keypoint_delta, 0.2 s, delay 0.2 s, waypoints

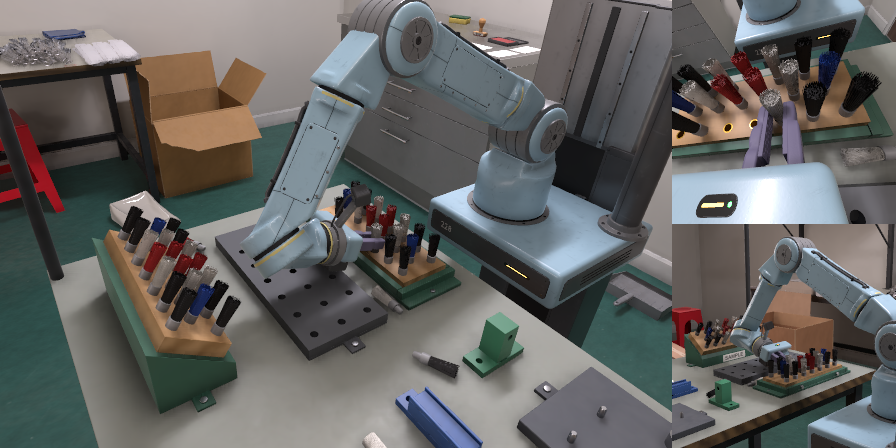R 79 453 667, 78 32 53, 57 -1 -82, 12. Base. Camera 1307, 2 53 85, 100 -3 0

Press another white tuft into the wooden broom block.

R500498500493502510507502490 B500500500
